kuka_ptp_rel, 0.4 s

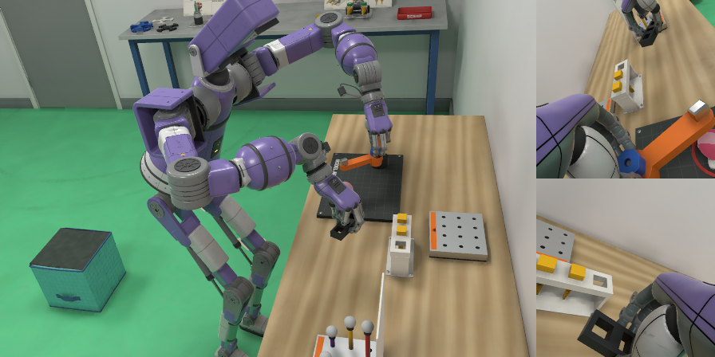R joints 121 51 -97 114 -127 77 -99, 552 -181 142, 1 0 -100, 98 -21 1, 26, tips 15 25 124, 25 66 125, 6 67 125, -10 43 56. L joints 140 55 -116 110 98 -44 -1, 514 149 164, 1 5 -100, -61 79 3, 22, tips 16 -29 124, 23 -67 125, 6 -65 125, -10 -42 56. Torso joints 408. Base. Camera 957 -1116 970, -46 70 -55, 87 48 -12

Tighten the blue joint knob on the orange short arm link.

R: GRIP(11.3)
L: PTP_REL {A1 -11.54, A2 -6.90, A3 13.14, A4 -19.03, A5 23.87, A6 -22.37, A7 -53.91}
L: GRIP(7.7)
